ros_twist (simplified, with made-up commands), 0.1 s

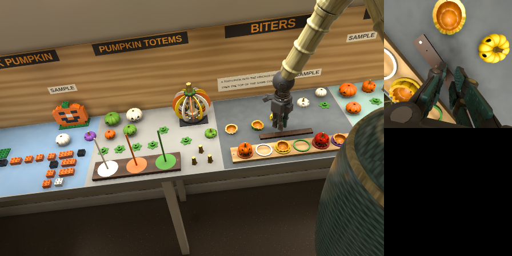R 646 -296 61, 0 0 -100, 13 -99 0, 17. Base. Camera -64 557 1054, 65 -37 -67, -58 -81 -12

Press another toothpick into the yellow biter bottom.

twist: {linear: {x: 0.000, y: 0.000, z: 0.000}, angular: {x: 0.00, y: 0.00, z: 0.00}}
gripper: {position: 0.017}
cmd_vel: {linear: {x: 0.000, y: 0.000}, angular: {z: 0.00}}
